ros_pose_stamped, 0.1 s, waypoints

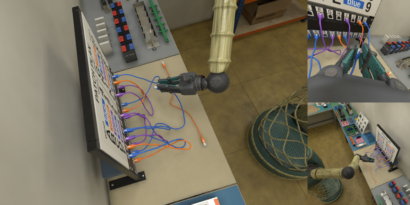R 819 -404 1012, 74 -58 -34, -62 -78 0, 13. Base. Camera 981 38 1757, -11 -46 -88, -89 43 -12
pose: {position: {x: 0.8193, y: -0.4038, z: 1.0119}, orientation: {x: 0.771, y: -0.269, z: 0.545, w: 0.188}}
gripper: {position: 0.0126}
base: {forward: 0.0000, left: 0.0000, turn_left: 0.000}

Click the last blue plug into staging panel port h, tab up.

pose: {position: {x: 0.8969, y: -0.4025, z: 1.0483}, orientation: {x: 0.809, y: -0.106, z: 0.574, w: 0.074}}
gripper: {position: 0.0075}
base: {forward: -0.0001, left: 0.0000, turn_left: 0.000}
